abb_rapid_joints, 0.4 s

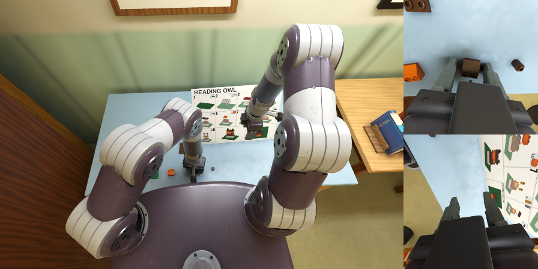R joints 9 26 31 107 1 16 -95, 388 -242 213, 0 0 -100, 100 -9 0, 49. L joints -38 56 47 77 20 0 1, 310 -6 16, 0 0 -100, -29 -96 0, 54. Torso joints 786. Base. Camera 8 -8 923, 48 -5 -88, -10 -99 0
T_ROB_R: MoveAbsJ [9.3,26.0,31.1,106.9,0.9,15.8,-95.1], vmax, fine, tool0;
T_ROB_R: g_MoveTo 48.9;
T_ROB_L: MoveAbsJ [-38.0,55.5,47.0,77.1,19.8,0.1,1.5], vmax, fine, tool0;
T_ROB_L: g_MoveTo 54.0;
Set_torso [785.5];
Set_base [0.0,0.0,0.0];

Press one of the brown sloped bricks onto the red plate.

T_ROB_L: MoveAbsJ [-37.9,55.7,46.9,77.1,19.8,0.0,1.4], vmax, fine, tool0;
T_ROB_L: g_MoveTo 14.0;
